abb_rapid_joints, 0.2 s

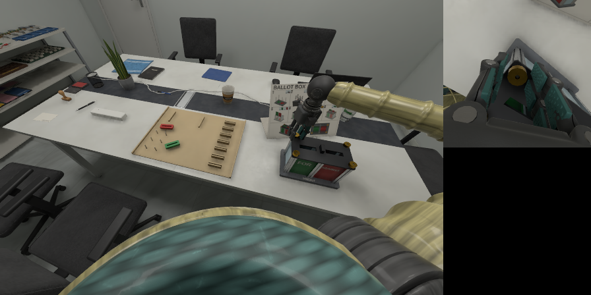R joints 143 87 34 124 -90 -86 -135, 533 -490 171, 1 1 -100, -15 -99 -1, 38. Torso joints 616. Base. Head -15 51. Camera 124 -21 709, 61 -16 -78, -26 -97 0
MoveAbsJ [143.1,87.3,34.3,124.2,-89.7,-86.2,-135.5], vmax, fine, tool0;
g_MoveTo 38.3;
Set_torso [616.2];
Set_base [0.0,0.0,0.0];
Set_head [-14.9,51.0];

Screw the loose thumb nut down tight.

MoveAbsJ [143.3,87.4,34.2,124.2,-89.7,-86.1,-153.6], vmax, fine, tool0;
Set_head [-14.8,51.0];
